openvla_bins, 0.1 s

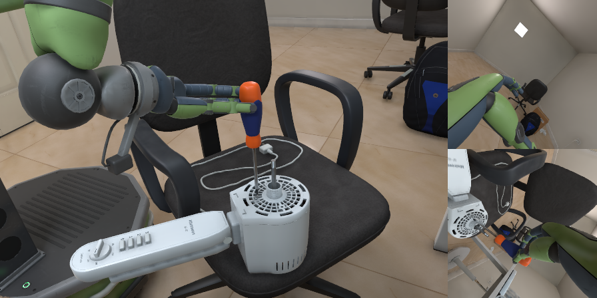R 35 -70 516, 98 0 18, -18 -23 96, 21, tips 27 49 144, 23 88 145, 6 83 147. L -295 -662 1096, 98 21 0, -13 62 -77, 118, tips 15 27 141, 23 -110 144, 6 -110 144. Camera 987, -10 -85 -52

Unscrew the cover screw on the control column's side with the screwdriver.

125 127 129 131 158 146 13 128 128 128 128 128 128 128 128 128 128 128 128 128 128 128 255 128 128 128 128 128 128 128 128 128
